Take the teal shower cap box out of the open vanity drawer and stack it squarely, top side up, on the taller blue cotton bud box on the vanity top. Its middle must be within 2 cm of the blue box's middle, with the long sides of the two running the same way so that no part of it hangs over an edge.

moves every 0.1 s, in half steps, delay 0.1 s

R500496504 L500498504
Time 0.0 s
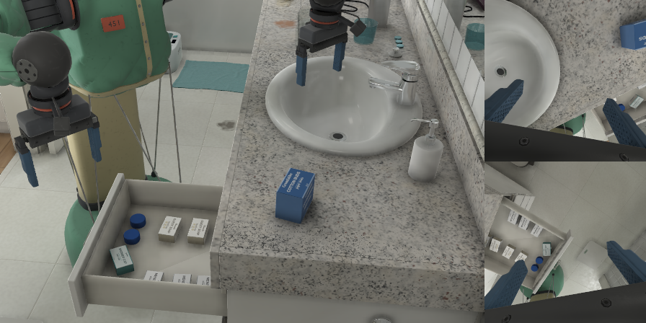C535 R426652457500600500423500436110e310617505 L549654554500600500423500436110e581616676

R501502509
R501512513500502500491 L501496503
R503530525500504500500
R504550538500506500492
R506572552500506500500 L499498504
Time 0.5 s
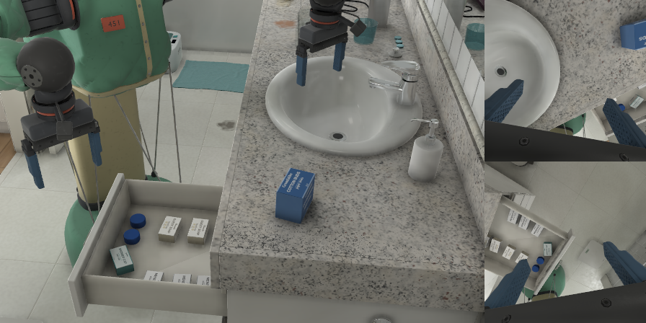C535 R427657460500600500422500438093e309618505 L550653554500600500423500436110e581616676

R505582558500508500491e497526497
R506588562500508500500e494524498
R508592568500510500491e497526497
R507592565500510500500e502532494
R507592563500508500492e505532493
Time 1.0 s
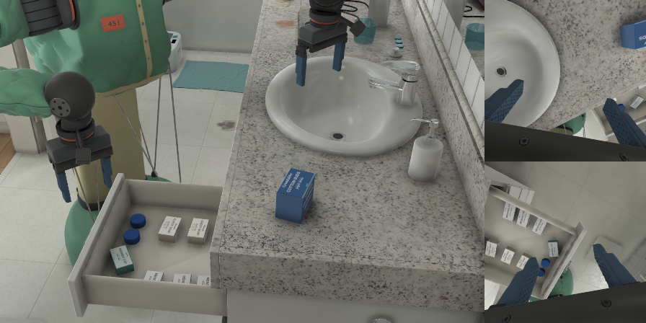C535 R428681476500600500417500444075e305625505 L549654555500600500423500436110e581616676

R506590560500508500500e509524493
R507594563500508500500
R506592560500510500500
R506594562501510498500
R506596560501508498500
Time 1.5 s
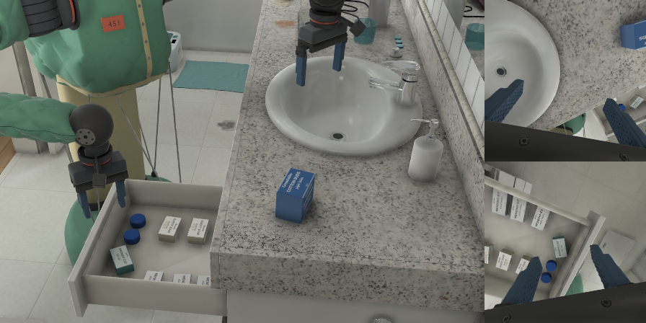C535 R430706491499600500413499451067e305632505 L549654554500600500423500436110e581616676

R505596558500508500500e529530488
R506596556500508500500e531530486
R507596554500508500500e534532485
R506600552500506500500e539534483
R504600545
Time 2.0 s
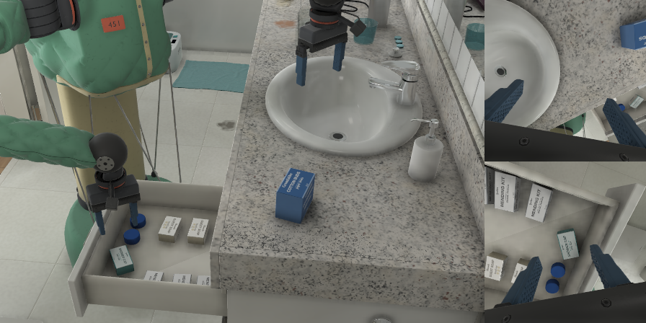C535 R432732505500600500409500458067e310640502 L549653554500600500423500436110e580616676

R502596537
R504586529
R502568518
R502542507
R500522504
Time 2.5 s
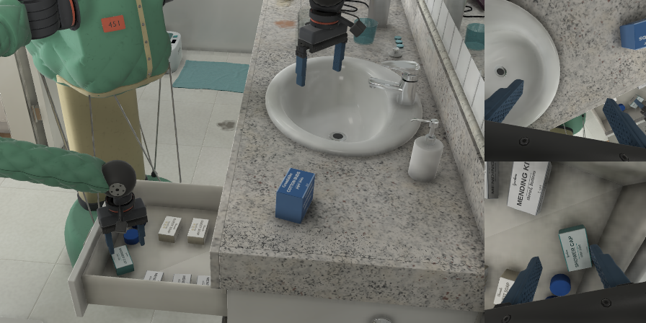C535 R432755512499600500409500458067e317650500 L549654554500600500423500436110e580616676

hold
R499498502
hold
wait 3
R499494504
hold
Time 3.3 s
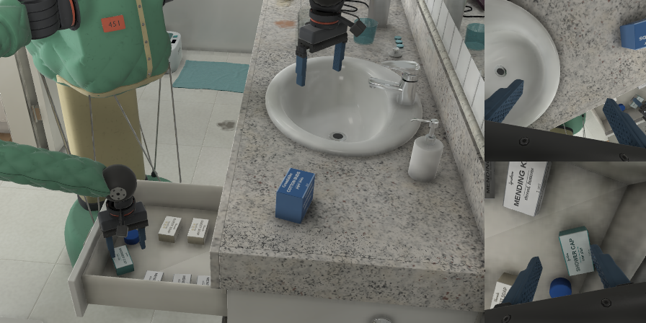C535 R433757512500600500409500458067e317651500 L549654554500600500423500436110e580616676

hold
R501496503
hold
R499498502
R492506499e505500498
R486518497e503504499
R488534497e510512497
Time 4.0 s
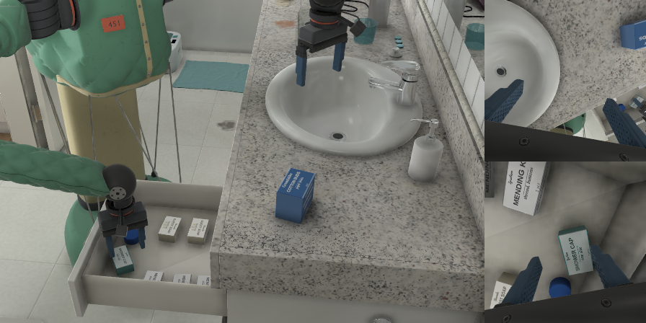C535 R432757512500600500409500458067e317651500 L549654554500600500423500436110e580616676

R492546499
R496540499 L501498503
R498526499499500497471
R499510502
R499502502500500500500
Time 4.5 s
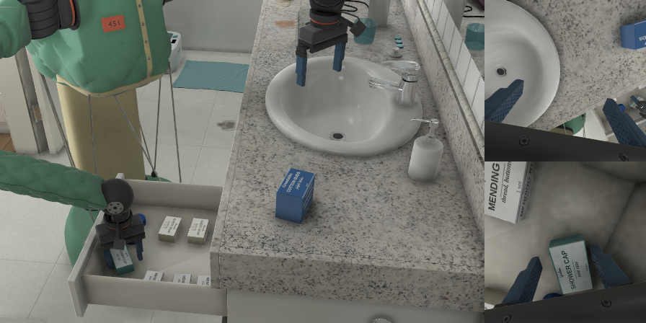C535 R430767512500600500409500458067e318654500 L550654554500600500423500436110e581616676

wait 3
R499498502500500500493
R499498502500500500504
hold
hold
R499486502500500500490
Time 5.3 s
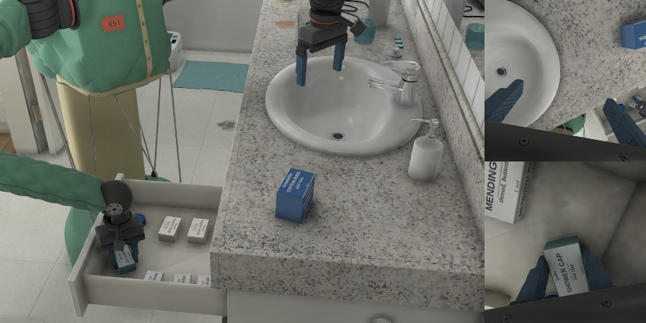C535 R430768512501600500409501458044e318655500 L549654554500600500423500436110e581616676

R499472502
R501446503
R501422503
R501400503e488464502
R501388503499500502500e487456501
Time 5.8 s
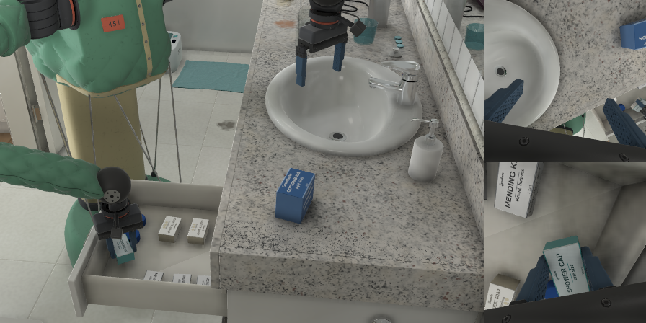C535 R430756511501600500409501458044e314651501 L549653554500600500423500436110e581616676

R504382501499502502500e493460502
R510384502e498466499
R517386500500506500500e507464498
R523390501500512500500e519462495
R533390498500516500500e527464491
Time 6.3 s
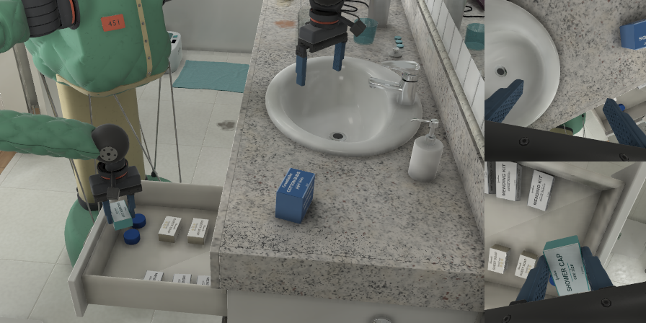C535 R432726511501600500408501461044e310640502 L549654554500600500423500436110e581616676

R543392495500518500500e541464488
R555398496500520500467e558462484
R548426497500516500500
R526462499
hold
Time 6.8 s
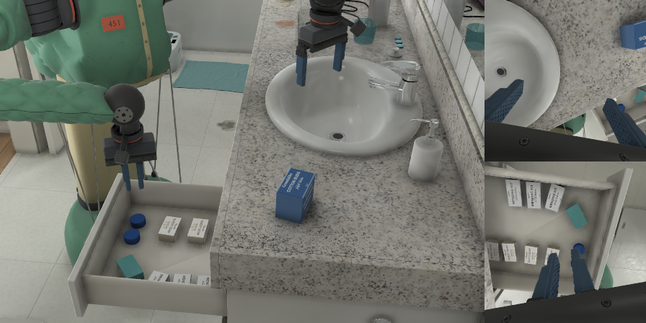C535 R444703510501600500403501476007e318630500 L550654554500600500423500436110e580616676

hold
R497506501500498500508
R496520500500494500527
R492544499500490500500
R488566497500486500540
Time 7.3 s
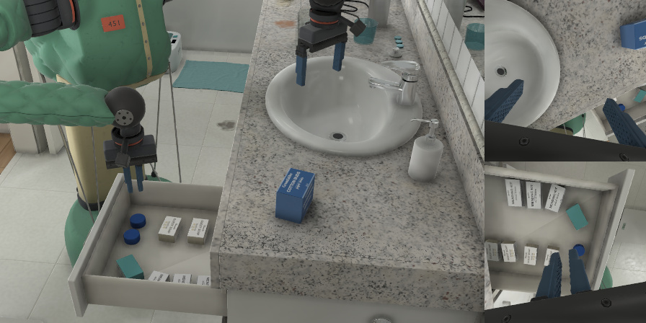C535 R443706510501600500404501473023e318631500 L549653555500600500423500436110e581616676

R484586496500482500528e506534496
R482598497500478500521e506536496
R480600496497478501500e510540495
R480604496497478501500e513542494
R483602495500480500500e517542496
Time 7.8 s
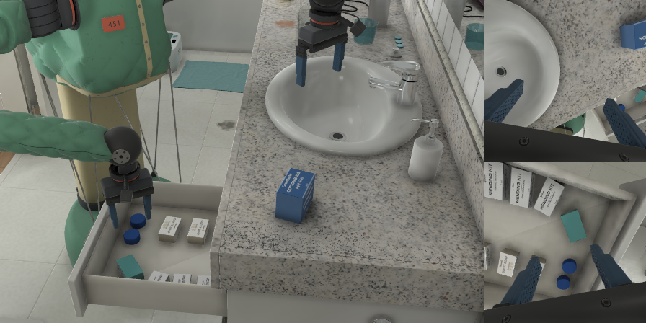C535 R439731508500600500410500456069e317640500 L549654554500600500423500436110e580616676

R481602495500480500500e517540496
R484588496e517534496
R486576497498494499500
R492554499
R496532500500500500500
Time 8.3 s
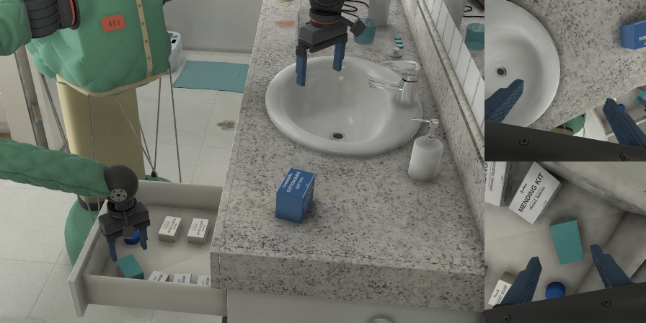C535 R435755506500600500416500446069e319648499 L549653554500600500423500436110e581616676

R499510502
hold
hold
hold
R500506500
R500518500
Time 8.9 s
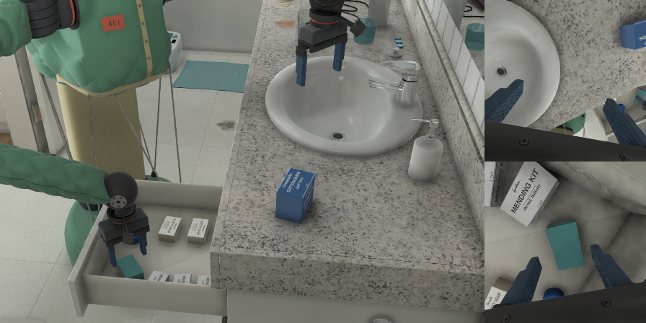C535 R434758506500600500416500446069e319650499 L549654554500600500423500436110e581616676

R499532502
R499538502
R500532500
R499522502500500500470
R499510502
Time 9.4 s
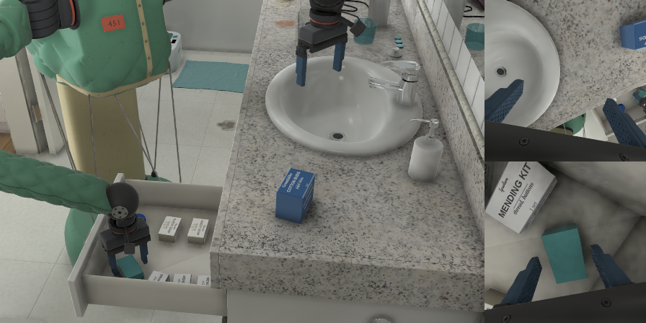C535 R434766506500600500416500446069e321654499 L549654554500600500423500436110e581616676

R499502502
hold
hold
R499498502498500499493
R499498502498500499504
hold
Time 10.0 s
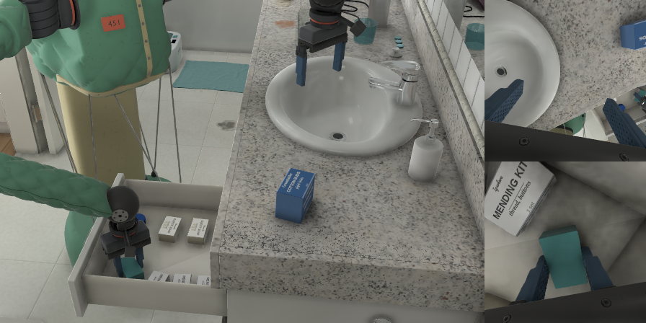C535 R434768506500600500416500446044e322655499 L549654554500600500423500436110e581616676

hold
R499488502500500500490 L498496499499498502500
R499474502 L495492496500496506500
R501448503e499476497 L491486490501494513500
R501426503 L487482484502490518500
R502404501 L484480481501488520500
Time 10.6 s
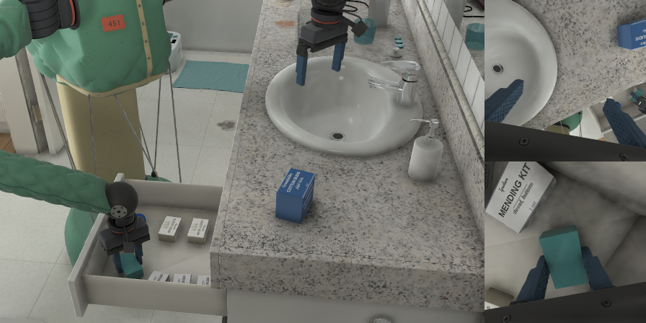C535 R434763506500600500416500446043e320652499 L549652553495600501425497434110e580616675

R501394503 L482480480501488520500
R504388501 L485478479500488522500
R508384501e496460500 L483478478500488522500e495516474
R510388502500500500500e500458500 L483480478500488522500e493510469
R514390501501500496500e500464500 L483478478500488522497e493512469
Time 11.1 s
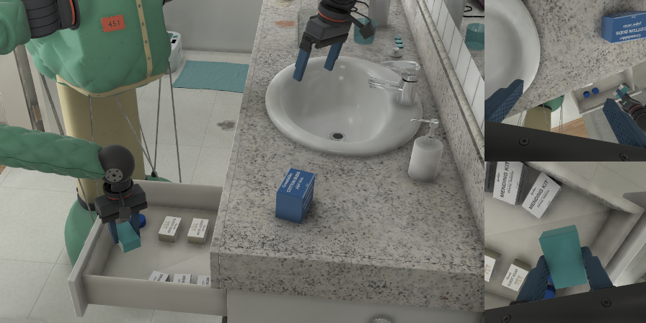C535 R435736506500600500416500446043e314642501 L544647547477597500435484426110e579618669

R519390501505500487500e487472506 L483478478500486522500
R525394503508498480500e477480508 L485478479501486520500
R526404504509498471500e470490512 L483480478501488520500
R529418503511496466500e467500513 L481478477500488522500
R529426503512496464500e467506513 L481478477500488522500
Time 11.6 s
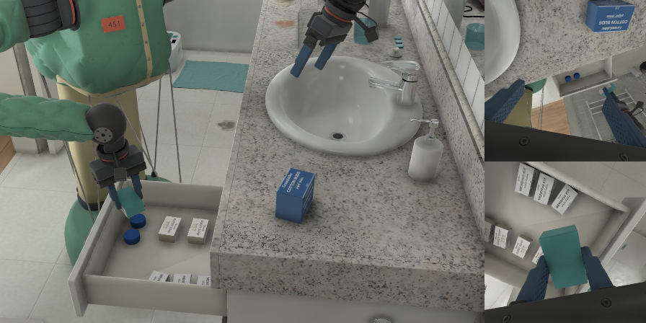C535 R440709506514599504417514446043e307635504 L540642540459591497448474419107e578620664

R529430503512498464500e471506512 L485480479500488522500
R532430502513498462500e479506511 L483480476500488522500
R533430502512498464500 L483480476500488522497
R535428503513498462500 L481478477500488522500
R535432503512496464500 L483480478501486520500
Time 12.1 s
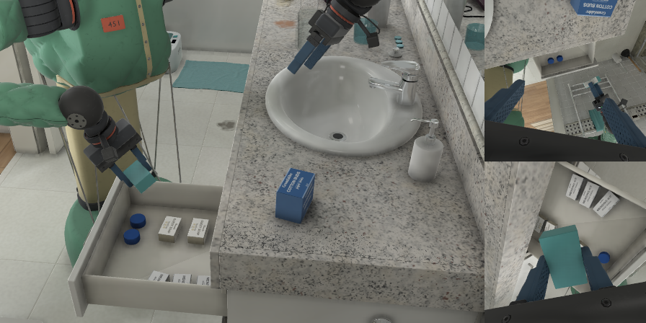C535 R448690506545588516429546447043e297636508 L535637533443582493463466414105e577623660

R538432502512496464500 L481480477501486520500
R538430502512498464500 L482482476500488522500
R540432501513498462500e508510497 L482482476500488522500
R542434502513498462500 L481480477500488522497
R544434502511498461500 L481482477500488522500
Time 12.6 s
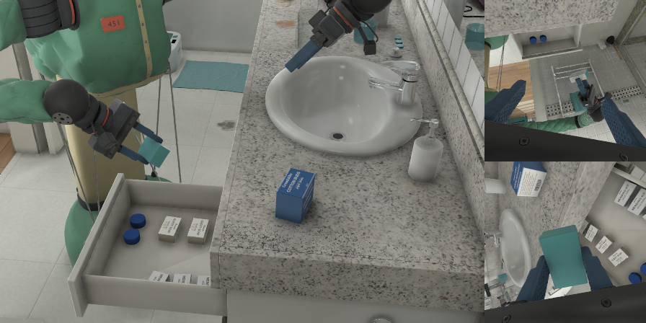C535 R458673506570566526450572452043e294638509 L530633526430570486480462410104e576628656

R545434500510498463500 L479484477500488522497
R548436499512496464500 L480482475500486522500e491520473
R549440500512496464500e535530482 L479484477502486522500e493520480
R551442501512498464500 L478488479500488522500
R551444501512498464500 L478490479500488522500
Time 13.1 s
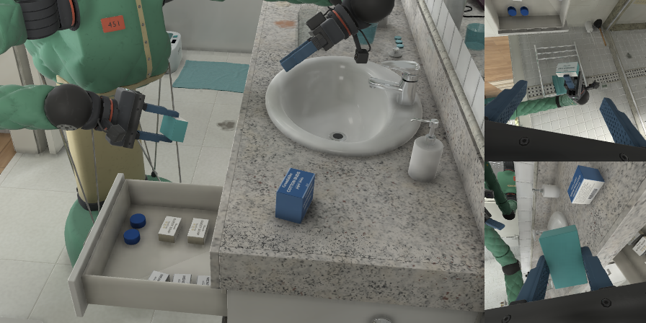C535 R471657505587537534478589460043e298643507 L525629519420555478499461408101e575632653

R543456500510498469500 L481494482500490517500
R536466501508498475500 L484494487499492513500
R531470503506498479500e544556487 L487496490500494511500
R531472504505498481500e549576489 L488496493500494511500e490534481
R532472500505500481500e554598493 L486498492499492513500
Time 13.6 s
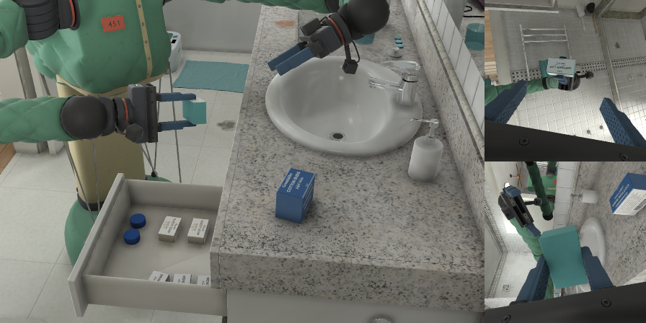C535 R481646504592511537502594467043e307654504 L520628514415543471511462408101e575637652

R536474501508498480500e566610496 L486502492501492513500
R536474501509498478500e575616501 L486502492499492513500e495542481
R541470499508498473500e589634509 L483504493500492515500e490560481
R549468500510498469500e612656520 L481508493500490517500e489564483
R548470499509498471500e616646528 L483506493500492515500
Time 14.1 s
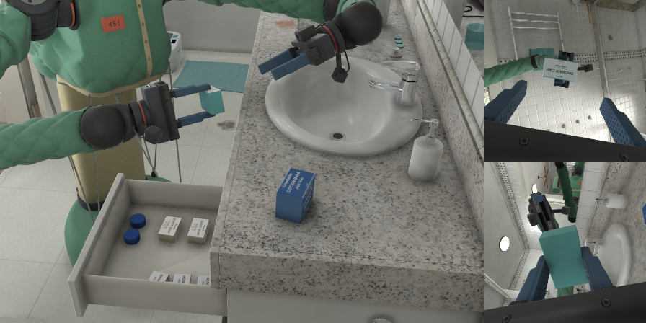C535 R491639503592491539521594473043e321680504 L516629511412533466522465409101e575647651

R535478499508500480500e596612529 L488504497500494511500
R517486500505500487500 L491500501500496506500
R507492505
L499496504
R500496504
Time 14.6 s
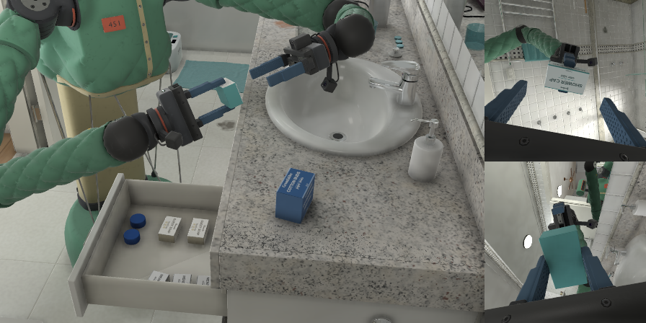C535 R498635502588474539536591479043e339703509 L513631509412526461530467410101e574653651

hold
hold
hold
R501496503 L500494506
hold
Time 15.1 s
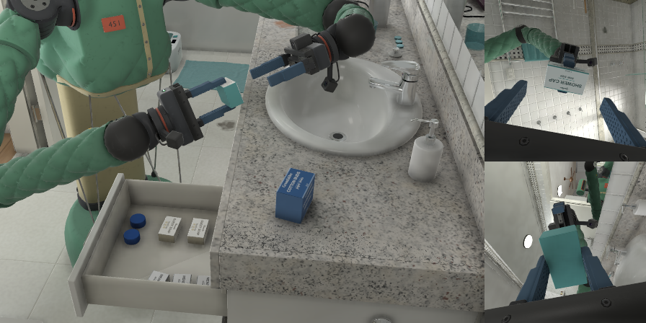C535 R498635502588474539536591479043e339703509 L513631509412526461530467410101e574653651

hold
hold
L490500498
L478502491
L460508482
L449510476
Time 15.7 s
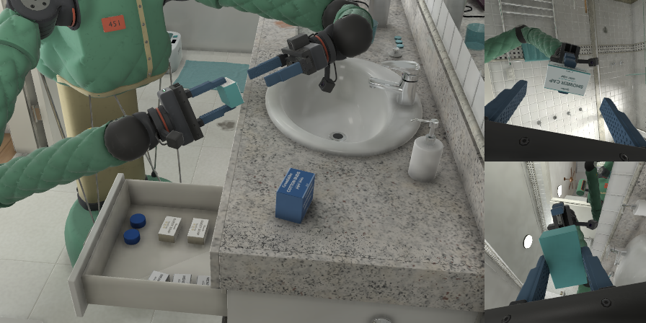C535 R498635502588474539536591479043e339703509 L511631508412526461530467410101e574654650

L447512477e479508460
L453510482
L466506489
L477504493500500500468
L488500497
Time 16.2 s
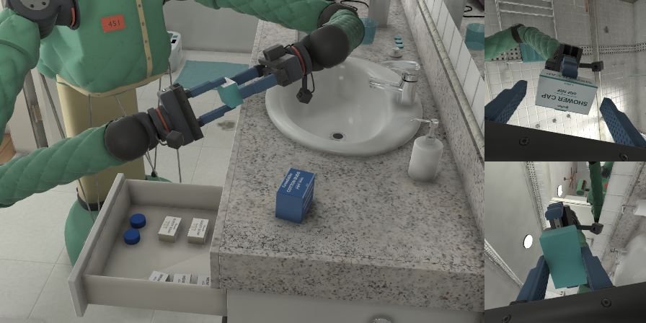C535 R498635502588474539536591479043e339703509 L499635502412526461530467410101e571655644

hold
hold
hold
hold
L499496502500500500493
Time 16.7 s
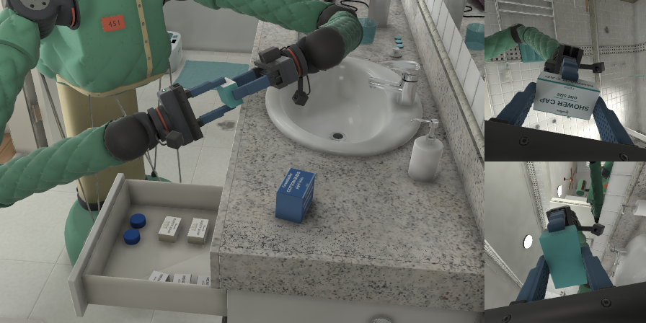C535 R498635502588474539536591479043e339703509 L497635502412526461530467410074e570655643

L499496502500500500504
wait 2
R500498506500500500530 L499496504500498500490
hold
R500496504 L499496502
hold
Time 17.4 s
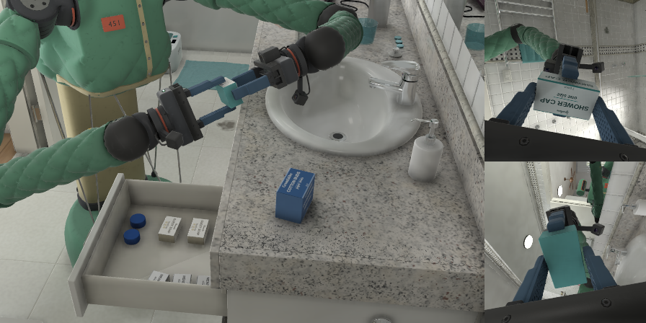C535 R498636502588474539536591479060e339703509 L497635502412526461530468410074e570655643

hold
hold
R496498500 L504494506
R488500497e510520508 L513486510
R471506491e503538519 L527484513500502496500
R453510484e499554530 L545488516501506486500
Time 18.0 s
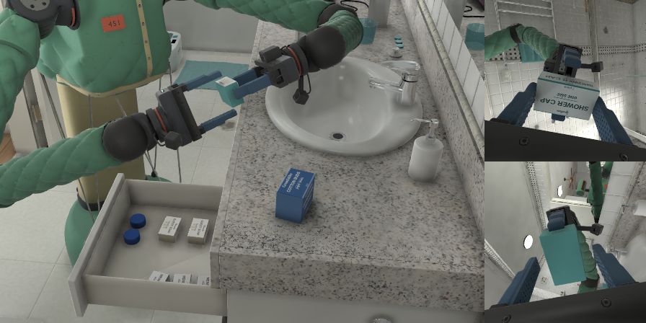C535 R497636502588474539536591479073e338704510 L498634502412526461530468410073e571654643

R437514475e497566540 L550500515505508476500
R426518471e500580549 L545512511506510468500
R420522469e509584555 L535524505508510464500
R419522466e518584559 L529528503508510462500
R421522467e514568551 L529530503506510462500
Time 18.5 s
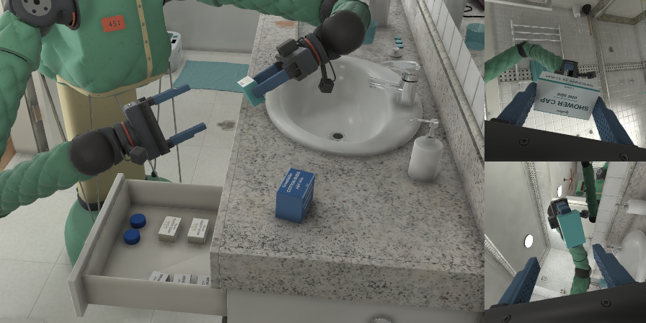C535 R480640495589474538536591479073e335720520 L509637504417546469516466407073e571644643

R431518473e496540533 L529530503506510464500
R446512479e491520518 L527530502506512464500
R463506485e501516513 L526530499508512462500
R481502495e513514510 L526532499508510462500
L528532500506510462500
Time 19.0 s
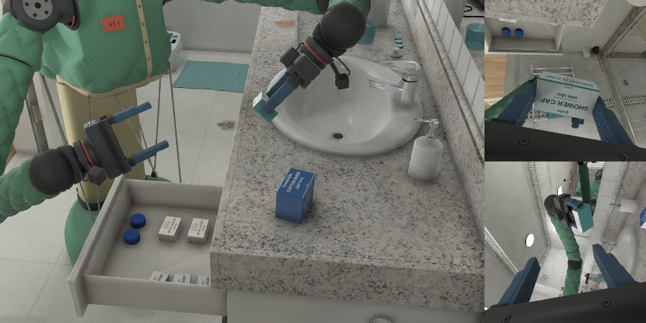C535 R464646487589474538536591479073e332731529 L517646504435573480496470405073e568632638

L527532502506510462500
R500496504 L525532501506510462500
L524530499506512464500e472468463
L524530499508512464500
L526528499508510462500
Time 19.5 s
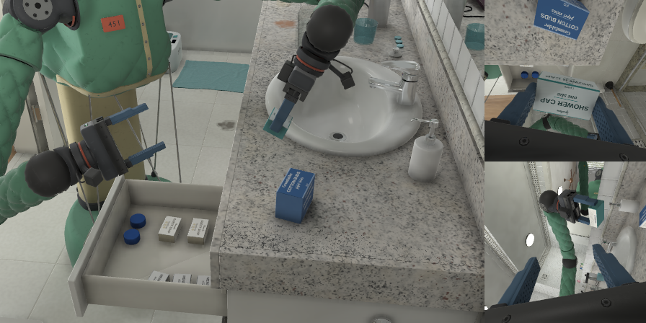C535 R463646487588474539536591479073e333731530 L523655503461592490478480405073e563622633

L525530501506510462500
L528534500506510464500
L530540499506510464500
L531550497505508472500e476502467
L528560494502506484500e484522470
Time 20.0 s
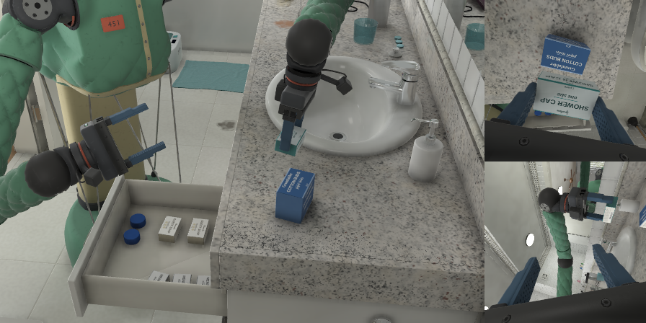C535 R463646487588474539536591479073e333731530 L531665502492600499465496406073e558616628

L525558497500502494500e492534477
L513542499
L505520504
L499508504
hold
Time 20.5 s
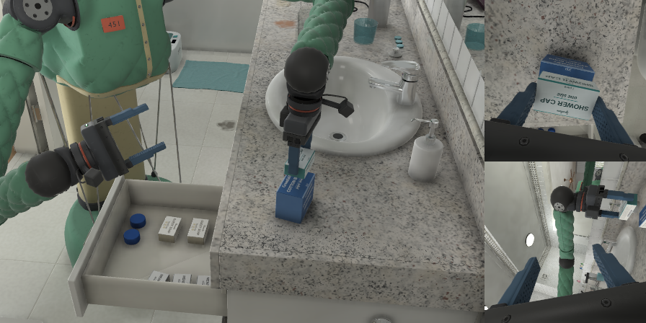C535 R463646487588474539536591479073e333731530 L536677500500600500462500407073e558619626

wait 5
R500496504
hold
hold
hold
L500504504
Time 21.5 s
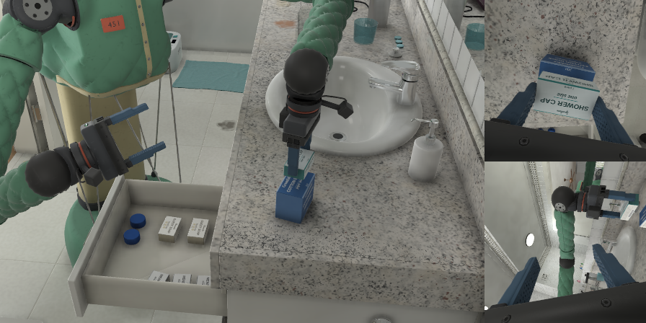C535 R463646487588474539536591479073e333732530 L535678500500600500462500407073e558619626

L500512504
L500526504
L500534504501498498500
L500532504
L499524502
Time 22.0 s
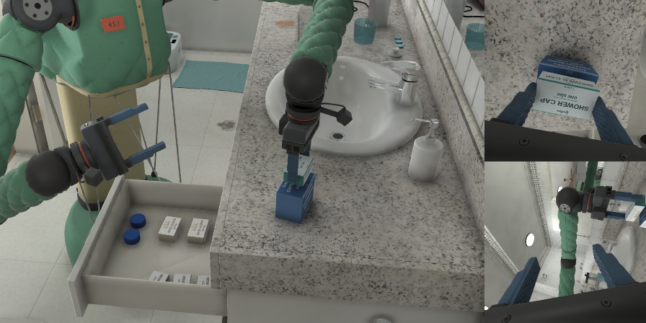C535 R463646487588474539536591479073e333732530 L536683501500600500463500407073e558622626

L499514502
L499508504e491510486
L500502504
hold
R501498503
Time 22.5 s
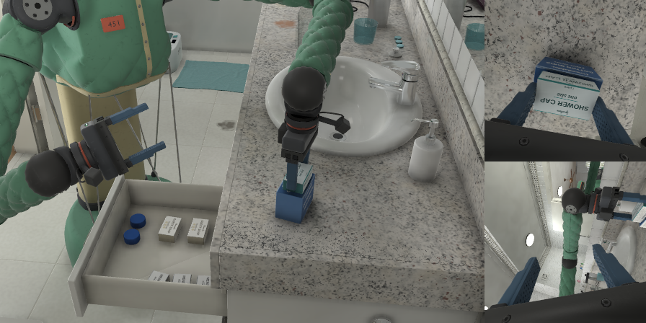C535 R463646487588474539536591479073e333731530 L535687501501600500463500407073e559624626

hold
L501502503500500500530
hold
hold
hold
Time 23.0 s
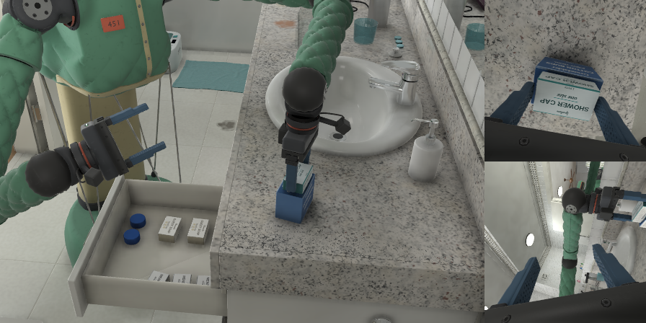C535 R463646487588474539536591479073e333731530 L535688501500600500463500407094e559624626

L499492504
L499486504
L500478504
L501462503
L499446502
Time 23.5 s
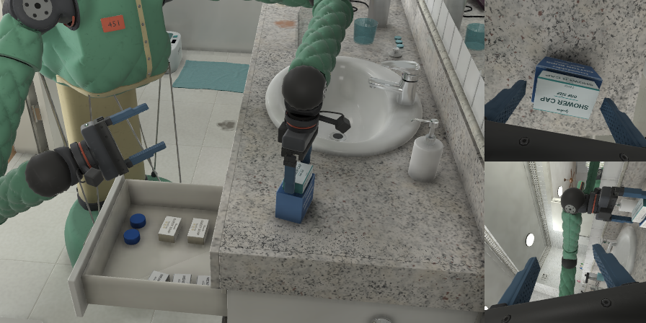C535 R463646487588474539536591479073e333731530 L535686501500600500463500407103e559623626

L499430504
L499422504e482472485
L501424503e481472482
L499436504e482480480
L501454503e485490483
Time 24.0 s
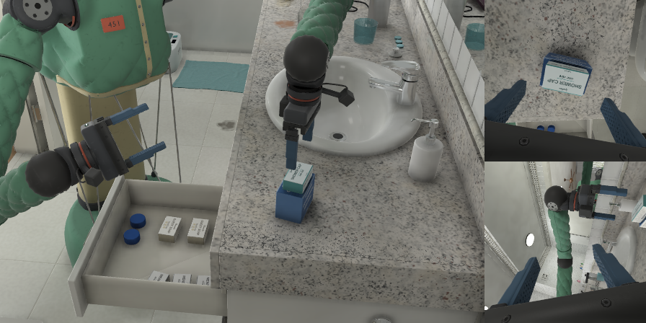C535 R463646487588474539536591479073e333732530 L535669501500600500463500407103e557615626

L501472503
L501486503
hold
L499496504
hold
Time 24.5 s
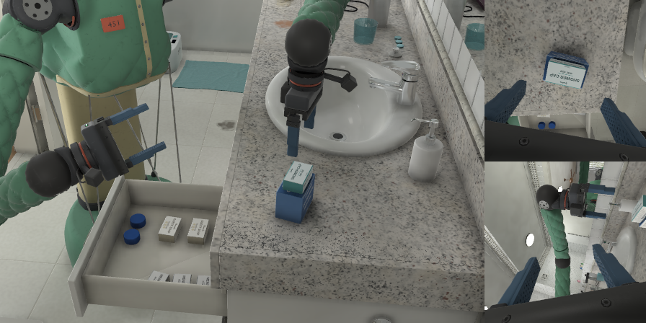C535 R463646487588474539536591479073e333731530 L536663501500600500463500407103e556612626

hold
hold
hold
hold
hold
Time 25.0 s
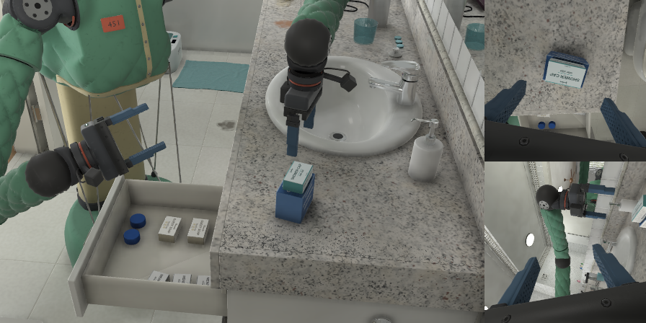C535 R463646487588474539536591479073e333731530 L535663501500600500463500407103e556612626

hold
hold
hold
hold
hold
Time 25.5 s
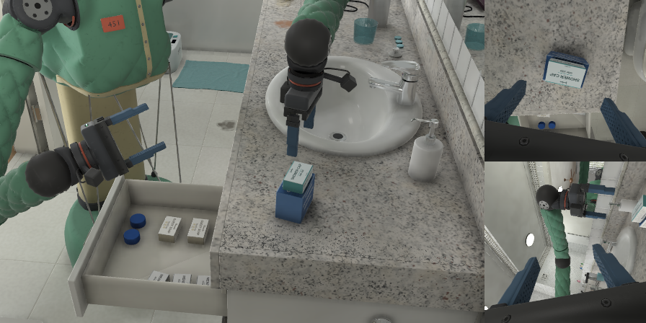C535 R463646487588474539536591479073e333731530 L535663501500600500463500407103e556612626

done
